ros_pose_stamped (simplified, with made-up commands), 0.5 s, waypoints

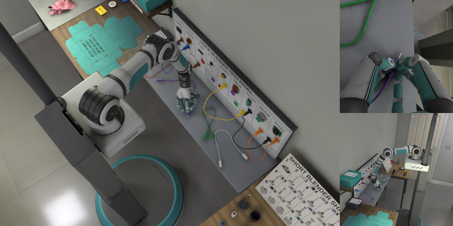R 485 11 23, -38 -47 -80, -59 79 -19, 6, tips 0 -10 141, 6 -2 139, 6 8 140, -4 13 142, -11 -9 142. Base. Camera -69 -649 1692, 25 38 -89, 75 -66 -7
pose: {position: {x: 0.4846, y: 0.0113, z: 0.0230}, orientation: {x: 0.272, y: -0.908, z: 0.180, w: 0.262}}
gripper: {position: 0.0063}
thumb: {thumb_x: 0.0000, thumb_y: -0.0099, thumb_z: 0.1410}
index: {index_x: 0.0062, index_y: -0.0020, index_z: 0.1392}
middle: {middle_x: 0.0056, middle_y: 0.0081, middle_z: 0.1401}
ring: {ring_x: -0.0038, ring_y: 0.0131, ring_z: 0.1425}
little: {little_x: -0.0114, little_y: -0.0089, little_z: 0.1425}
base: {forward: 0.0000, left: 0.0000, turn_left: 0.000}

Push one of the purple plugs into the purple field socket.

pose: {position: {x: 0.4874, y: 0.0152, z: 0.0593}, orientation: {x: 0.285, y: -0.898, z: 0.195, w: 0.271}}
gripper: {position: 0.0000}
thumb: {thumb_x: 0.0000, thumb_y: -0.0038, thumb_z: 0.1371}
index: {index_x: -0.0028, index_y: 0.0010, index_z: 0.1332}
middle: {middle_x: -0.0014, middle_y: -0.0019, middle_z: 0.1331}
ring: {ring_x: 0.0022, ring_y: -0.0028, ring_z: 0.1320}
little: {little_x: 0.0026, little_y: 0.0021, little_z: 0.1320}
base: {forward: -0.0001, left: 0.0000, turn_left: 0.000}
